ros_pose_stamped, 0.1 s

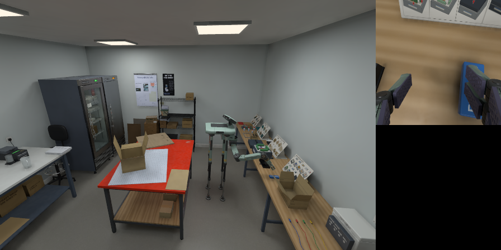R 689 -484 918, 60 7 -80, 11 -99 0, 76. Base. Camera -295 -2616 2255, -8 94 -33, 100 8 0
pose: {position: {x: 0.6892, y: -0.4838, z: 0.9183}, orientation: {x: -0.947, y: -0.052, z: -0.317, w: 0.018}}
gripper: {position: 0.0756}
base: {forward: 0.0000, left: 0.0000, turn_left: 0.000}

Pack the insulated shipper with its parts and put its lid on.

pose: {position: {x: 0.6933, y: -0.5326, z: 0.9073}, orientation: {x: -0.950, y: 0.005, z: -0.313, w: -0.006}}
base: {forward: 0.0000, left: 0.0001, turn_left: 0.000}
